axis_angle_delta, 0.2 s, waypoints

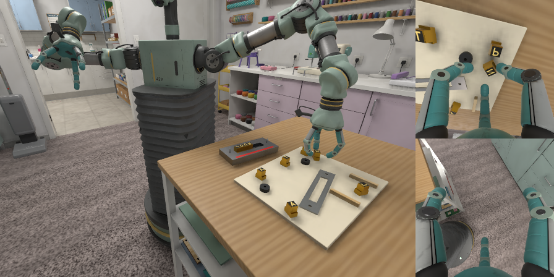R 419 -220 1070, 61 31 -73, 10 -95 -31, 142, tips 0 -82 147, 71 41 147, -71 41 147. L 257 652 831, 0 0 -100, -99 -12 0, 49, tips 0 32 147, 28 -16 146, -28 -16 147. Base. Camera 946 503 1166, -85 -31 -43, -34 94 -1

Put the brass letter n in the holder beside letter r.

left position: 0.0 0.1 -0.8; rotation: 0.98 -0.17 -0.09 0.1; gripper: 4.9; thumb: 0.0 0.0 0.0; index: 0.0 0.0 0.0; middle: 0.0 0.0 0.0
base: 0.0 0.0 0.0
